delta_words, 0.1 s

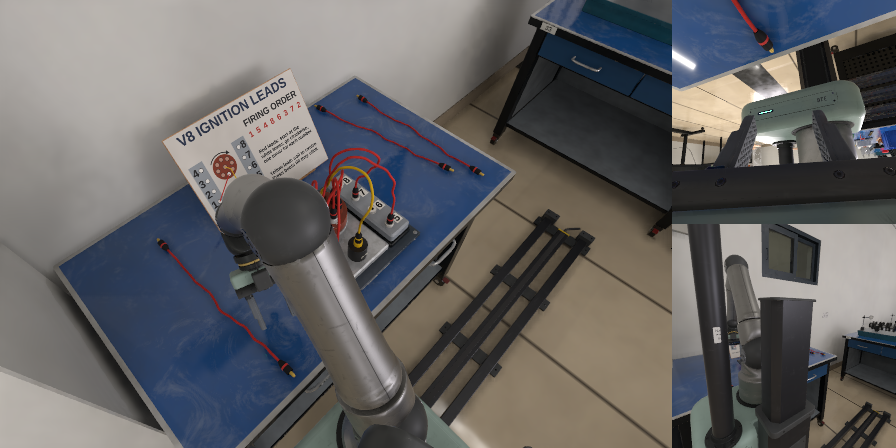R -122 797 315, 33 70 -63, 90 -3 44, 56. Base. Camera 1768, 0 82 57, 100 0 0

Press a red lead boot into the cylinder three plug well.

R left 4 down 35 near 18 tipnear 3 ccw 8 tipright 1 B500500500
